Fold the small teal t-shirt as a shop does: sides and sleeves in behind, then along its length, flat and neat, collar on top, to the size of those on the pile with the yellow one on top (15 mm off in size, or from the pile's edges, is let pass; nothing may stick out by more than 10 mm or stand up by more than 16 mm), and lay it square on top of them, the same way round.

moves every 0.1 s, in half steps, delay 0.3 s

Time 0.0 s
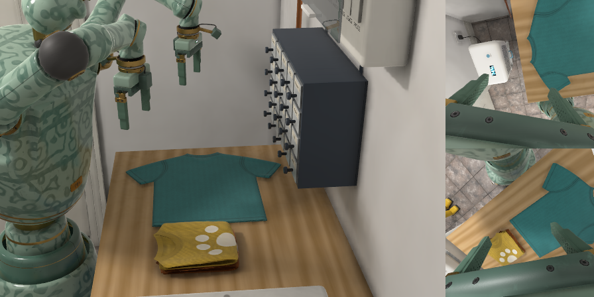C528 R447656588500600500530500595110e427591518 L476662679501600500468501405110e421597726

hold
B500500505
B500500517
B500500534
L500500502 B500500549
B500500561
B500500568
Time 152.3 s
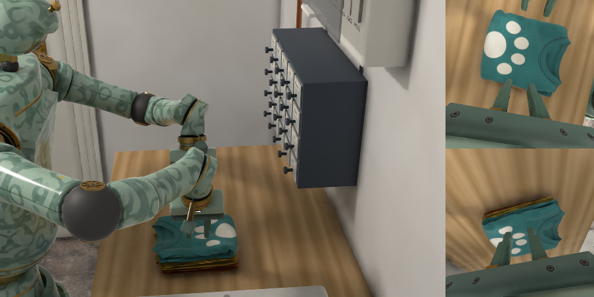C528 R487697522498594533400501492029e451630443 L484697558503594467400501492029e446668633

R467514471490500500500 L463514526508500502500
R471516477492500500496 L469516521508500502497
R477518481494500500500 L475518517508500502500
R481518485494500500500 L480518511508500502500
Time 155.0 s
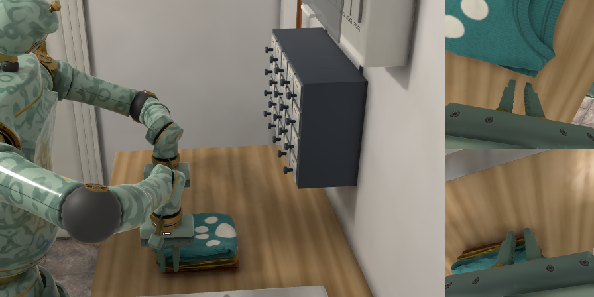C528 R472712511500600504400500492018e452630444 L468712566501600496400500492018e445668636

R498500506 L498498492
R498498508 L500498494
R498498508 L500500492
R498498506 L500500490
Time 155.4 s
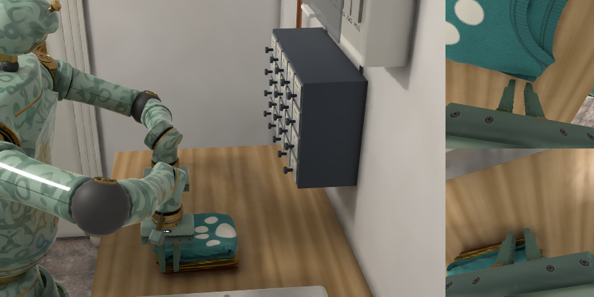C528 R472713513500600500400500492018e454630448 L468712564501600500400501492018e447667632

R498498506 L500498490
R498498508 L500498492
R498500508 L500500494
R498500506 L500500492
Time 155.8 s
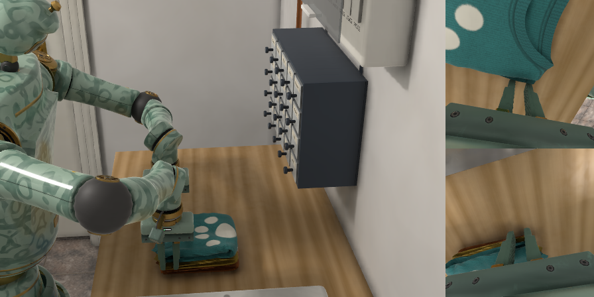C528 R472712514500600500400500492018e455630448 L468713563500600500400500492018e448667631

R498500506 L500498492
R498498506 L500498492
hold
hold
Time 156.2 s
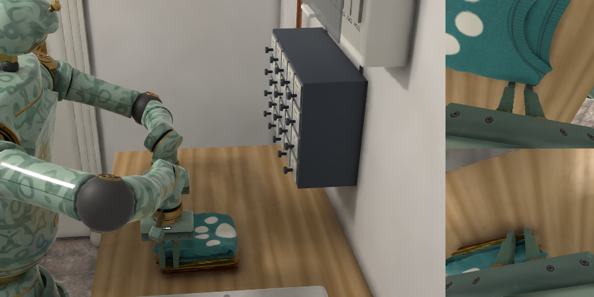C528 R472712515500600500400500492018e456630450 L468713561500600500400500492018e448667630

R500500500
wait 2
R500498492 L498498508
R499498486 L497498514
R499496482 L497498518
